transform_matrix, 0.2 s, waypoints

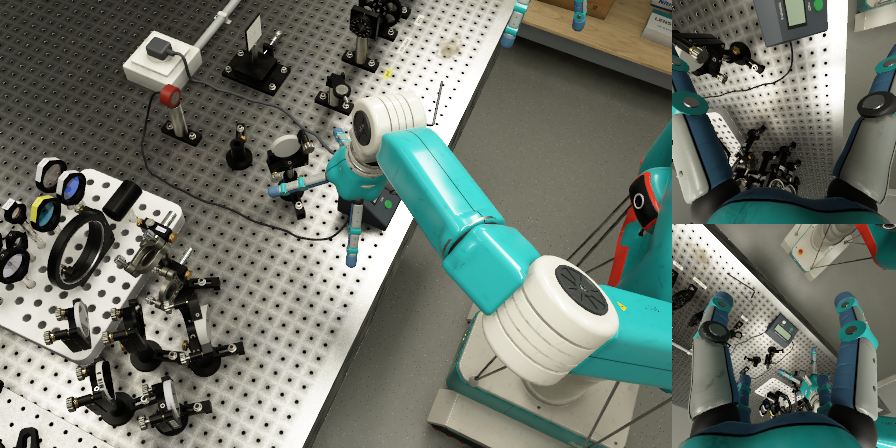R 420 -5 404, 0 0 -100, 0 100 0, 126, tips 0 -73 123, 72 0 123, 0 72 123, -72 0 123. L 555 246 178, 23 1 -97, -83 -52 -20, 126, tips 0 104 100, 104 0 100, 0 -104 100, -104 0 100. Camera 385 696 963, 18 -46 -87, -90 -43 4
right matrix: -1.000 0.002 -0.001 0.420 0.002 1.000 0.001 -0.005 0.001 0.001 -1.000 0.404; gripper: 0.126; thumb: 0.000 -0.073 0.123; index: 0.072 0.000 0.123; middle: 0.000 0.072 0.123; ring: -0.072 0.000 0.123
left matrix: 0.509 -0.828 0.234 0.555 -0.853 -0.521 0.010 0.246 0.114 -0.205 -0.972 0.178; gripper: 0.126; thumb: 0.000 0.104 0.100; index: 0.104 0.000 0.100; middle: 0.000 -0.104 0.100; ring: -0.104 0.000 0.100

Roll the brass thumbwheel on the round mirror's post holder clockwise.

right matrix: -1.000 0.002 0.000 0.419 0.002 1.000 0.001 -0.005 0.000 0.001 -1.000 0.404
left matrix: 0.404 -0.875 0.266 0.573 -0.907 -0.421 -0.007 0.240 0.118 -0.238 -0.964 0.140; thumb: 0.000 0.105 0.099; index: 0.105 0.000 0.099; middle: 0.000 -0.105 0.099; ring: -0.105 0.000 0.099
